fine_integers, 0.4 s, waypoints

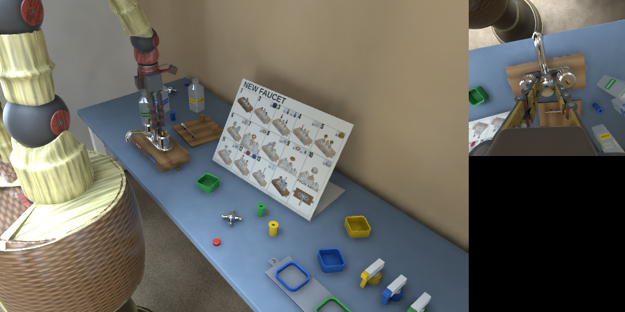R 424 233 137, -1 0 -100, 17 99 0, 36. Base. Camera -101 -818 809, 52 62 -59, 77 -64 0
42449,23317,13659,-2646,-31255,45,3565,0,0,0

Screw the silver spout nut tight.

42426,23530,13689,-16442,-26708,35,4,-2,8,0
